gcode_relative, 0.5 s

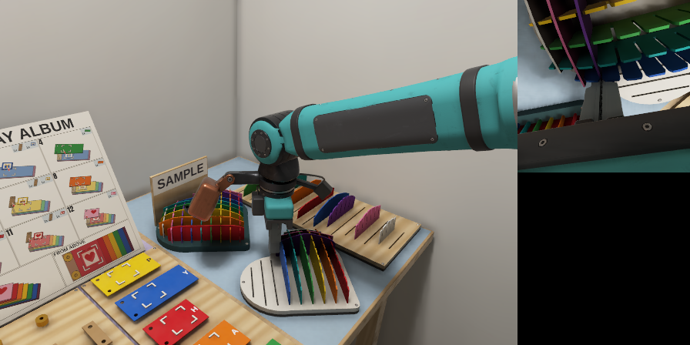R 504 386 29, 0 -1 -100, -100 -4 0, 1. Base. Camera -108 450 482, 90 -4 -44, -3 -100 3

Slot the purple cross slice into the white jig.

G91 G1 X-0.1 Y0.2 Z-1.1 A-0.3 B-0.4 C0.0 S15.8
